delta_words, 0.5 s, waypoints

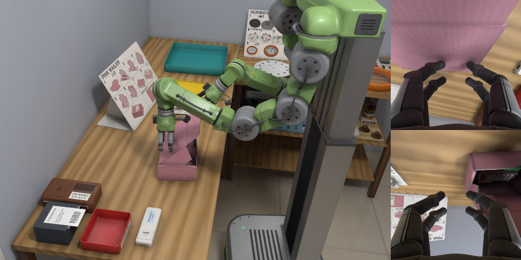R 28 914 1476, -64 77 -3, 1 -3 -100, 40, tips 18 -28 147, 18 28 146, -18 28 146, -18 -27 146. L -85 933 1257, 0 100 6, 0 6 -100, 40, tips 18 28 147, 18 -28 146, -18 -28 146, -18 28 146. Base. Camera 1070, 2 57 82, 100 -3 0

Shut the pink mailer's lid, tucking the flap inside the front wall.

R right 38 down 3 near 13 tipright 19t500499500i500500500m500500500r500501500 L right 18 down 34 tipaway 0 open 1t500500500i500500500m500499500r500501500 B500500500
